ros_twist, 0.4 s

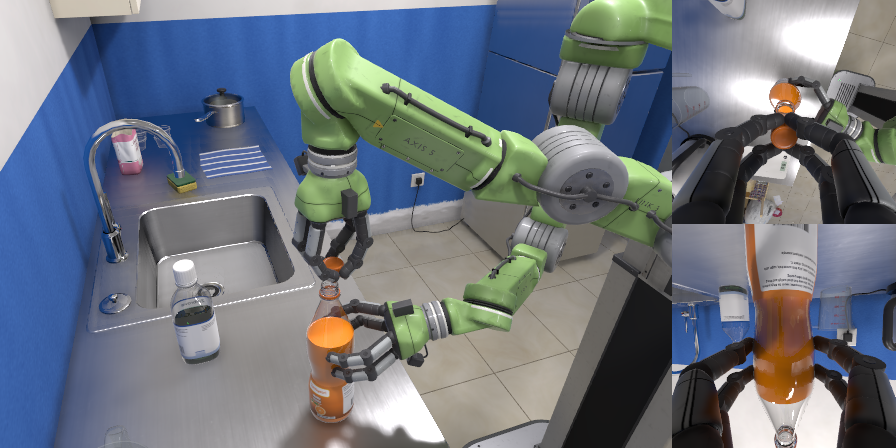R 646 -23 1066, 95 -20 -22, 21 98 0, 60, tips 19 -38 146, 18 38 146, -18 39 146, -18 -39 146. L 653 -13 1236, 0 0 -100, -98 -21 0, 0, tips 19 7 145, 18 -7 145, -18 -8 145, -18 8 146. Camera 814 483 1634, -27 -80 -54, -95 32 0

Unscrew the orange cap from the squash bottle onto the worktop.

right_twist: {linear: {x: 0.014, y: -0.045, z: 0.039}, angular: {x: 0.00, y: 0.00, z: 0.00}}
right_gripper: {position: 0.046}
right_thumb: {thumb_x: 0.000, thumb_y: 0.000, thumb_z: 0.000}
right_index: {index_x: 0.000, index_y: 0.000, index_z: 0.000}
right_middle: {middle_x: 0.000, middle_y: 0.000, middle_z: 0.000}
right_ring: {ring_x: 0.000, ring_y: 0.000, ring_z: 0.000}
left_twist: {linear: {x: -0.020, y: 0.134, z: -0.120}, angular: {x: -0.01, y: 0.00, z: -0.55}}
left_gripper: {position: 0.000}
left_thumb: {thumb_x: 0.000, thumb_y: 0.000, thumb_z: 0.000}
left_index: {index_x: 0.000, index_y: 0.000, index_z: 0.000}
left_middle: {middle_x: 0.000, middle_y: 0.000, middle_z: 0.000}
left_ring: {ring_x: 0.000, ring_y: 0.000, ring_z: 0.000}
